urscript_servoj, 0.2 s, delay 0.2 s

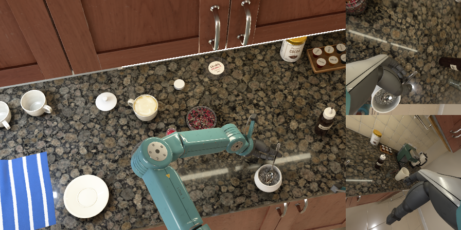R joints 121 14 -83 101 -101 96 -94, 463 1 286, 0 0 -100, 100 0 0, 96, tips 15 -12 123, 21 106 124, 4 106 125. L joints -56 114 41 107 108 -31 126, 517 267 70, 35 -86 -36, -15 -43 89, 31, tips 15 -26 124, 21 -71 125, 4 -73 125. Torso joints 315. Camera -174 126 1579, 37 29 -88, 57 -82 -4
servoj([2.1204, 0.2524, -1.4488, 1.7681, -1.7636, 1.6756, -1.6491]) # right
rq_move(0) # right
set_thumb([0.015, -0.012, 0.123]) # right
set_index([0.021, 0.106, 0.124]) # right
set_middle([0.004, 0.106, 0.125]) # right
servoj([-0.9822, 1.9856, 0.7237, 1.8688, 1.8900, -0.5492, 2.2051]) # left
rq_move(172) # left
set_thumb([0.015, -0.026, 0.124]) # left
set_index([0.021, -0.071, 0.125]) # left
set_middle([0.004, -0.073, 0.125]) # left
set_torso([0.315])

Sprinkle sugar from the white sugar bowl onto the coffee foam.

servoj([2.1216, 0.2519, -1.4479, 1.7673, -1.7625, 1.6767, -1.6497]) # right
servoj([-1.0679, 1.9809, 0.7896, 1.7533, 2.2226, -0.5844, 1.8640]) # left
rq_move(218) # left
set_thumb([0.015, -0.029, 0.123]) # left
set_index([0.022, -0.067, 0.125]) # left
set_middle([0.004, -0.067, 0.125]) # left
